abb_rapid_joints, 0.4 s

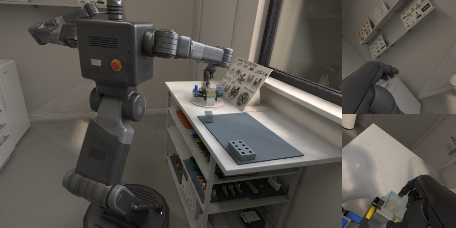R joints 75 36 -84 58 87 -44 -9, 648 -244 941, 0 0 -100, 88 47 0, 33, tips 15 13 124, 15 80 125, 7 43 68, -10 40 60, -22 41 54. L joints 57 83 -28 132 29 -111 71, 378 502 1272, 33 47 -82, -47 -67 -57, 96, tips 15 12 123, 21 -106 124, 4 -106 125, -13 -107 122, -28 -104 102. Torso joints 376. Base. Camera -824 -608 1367, 84 35 -41, 40 -91 4
T_ROB_R: MoveAbsJ [75.1,36.1,-84.2,58.0,86.5,-44.3,-8.6], vmax, fine, tool0;
T_ROB_R: g_MoveTo 33.3;
T_ROB_R: Set_thumb [15.1,13.4,124.2];
T_ROB_R: Set_index [14.9,80.0,125.3];
T_ROB_R: Set_middle [6.6,43.4,68.1];
T_ROB_R: Set_ring [-10.1,40.1,59.8];
T_ROB_R: Set_little [-21.9,40.7,54.4];
T_ROB_L: MoveAbsJ [57.5,82.8,-28.5,131.7,28.6,-111.0,70.6], vmax, fine, tool0;
T_ROB_L: g_MoveTo 96.0;
T_ROB_L: Set_thumb [15.1,12.0,123.1];
T_ROB_L: Set_index [21.1,-105.7,124.2];
T_ROB_L: Set_middle [4.0,-106.2,125.3];
T_ROB_L: Set_ring [-12.5,-106.9,121.5];
T_ROB_L: Set_little [-28.1,-104.4,102.2];
Set_torso [376.1];
Set_base [0.0,0.0,0.0];

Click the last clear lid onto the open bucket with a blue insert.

T_ROB_R: MoveAbsJ [78.2,40.0,-82.4,64.1,87.6,-49.4,-9.7], vmax, fine, tool0;
T_ROB_R: g_MoveTo 34.7;
T_ROB_R: Set_thumb [15.3,13.3,124.2];
T_ROB_R: Set_index [14.9,80.8,125.4];
T_ROB_R: Set_middle [6.6,43.9,74.1];
T_ROB_R: Set_ring [-10.1,40.3,63.7];
T_ROB_R: Set_little [-20.7,38.9,58.7];
T_ROB_L: MoveAbsJ [57.5,82.8,-28.5,131.7,28.5,-111.1,70.6], vmax, fine, tool0;
Set_base [0.0,-0.1,0.0];
